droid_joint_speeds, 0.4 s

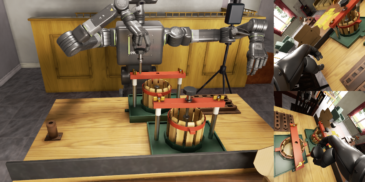R joints 98 26 -50 122 88 -99 48, 331 -20 372, 1 -1 -100, 69 73 0, 47, tips 16 16 124, 24 78 125, 6 78 125, -10 43 56, -22 42 51. L joints 60 91 -36 95 99 -74 -10, 419 506 281, 0 0 -100, -96 26 0, 19, tips 15 -29 125, 24 -64 126, 7 -64 126, -10 -40 66, -21 -39 60. Torso joints 288. Base. Camera 1340 -110 674, -88 7 -46, 7 100 0

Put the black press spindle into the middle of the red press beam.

[0.25, -0.53, -0.28, -0.18, -0.07, 0.17, 0.25, 0.67, 0.000, 0.000, 0.000, 0.000, 0.000, 0.000, 0.000, 0.000, 0.000, 0.000, 0.000, 0.000, 0.000, 0.000, 0.000, 0.01, -0.01, 0.01, 0.01, -0.01, -0.01, 0.01, 0.80, 0.000, 0.000, 0.000, 0.000, 0.000, 0.000, 0.000, 0.000, 0.000, 0.000, 0.000, 0.000, 0.000, 0.000, 0.000, -0.002, 0.000, 0.000, 0.000]
